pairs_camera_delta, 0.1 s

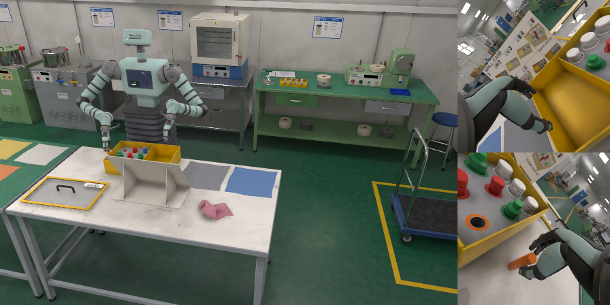R -811 -27 2337, -1 87 50, 0 50 -87, 36, tips 13 15 105, 18 64 105, 3 63 105. L -389 -96 2221, 0 87 50, 17 -49 86, 60, tips 13 -3 105, 17 -76 105, 3 -76 105. Base. Camera 1232, 1 -87 -50

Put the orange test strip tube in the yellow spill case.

R: position x=+1 y=-1 z=-1 grip=-8 thumb thumb_x=+0 thumb_y=+8 thumb_z=-1 index index_x=-1 index_y=-5 index_z=+0 middle middle_x=+0 middle_y=-2 middle_z=+0 | L: position x=+0 y=+0 z=+0 grip=-1 thumb thumb_x=+0 thumb_y=+0 thumb_z=+0 index index_x=+0 index_y=+1 index_z=+1 middle middle_x=+0 middle_y=+0 middle_z=+0 | base forward=+0 left=+0 turn_left=+0.0
